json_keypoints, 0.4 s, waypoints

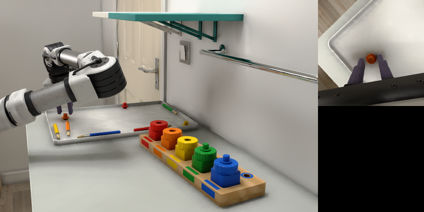R 500 291 40, 11 22 -97, 89 -45 0, 31. Base. Camera 355 -1025 402, 35 90 -26, 93 -36 1
{"arm": {"points": [487.1, 264.7, 156.4, 477.2, 302.9, 40.3, 522.9, 280.0, 40.1]}, "base": [0.0, 0.0, 0.000]}

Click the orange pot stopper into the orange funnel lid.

{"arm": {"points": [487.1, 264.7, 146.0, 487.5, 297.8, 29.8, 512.6, 285.2, 29.7]}, "base": [-0.1, -0.2, 0.000]}
